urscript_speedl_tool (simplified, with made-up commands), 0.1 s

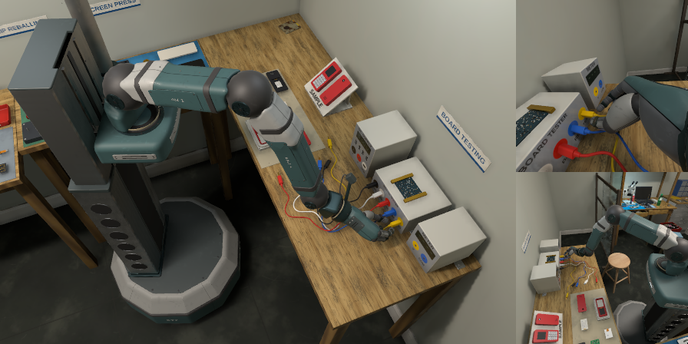R 337 1059 538, 78 56 30, 36 0 -93, 6, tips 15 32 124, 16 62 126, 7 44 74. Base. Camera 1908, -2 83 56, 100 2 0

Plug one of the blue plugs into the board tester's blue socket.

speedl(in_tool([-0.009, 0.001, 0.009, 0.00, 0.00, 0.00]), a=5)
rq_move(239)
set_thumb([0.000, 0.000, 0.000])
set_index([0.000, 0.000, 0.000])
set_middle([0.000, 0.000, 0.000])
set_base([0.000, 0.000, 0.00])
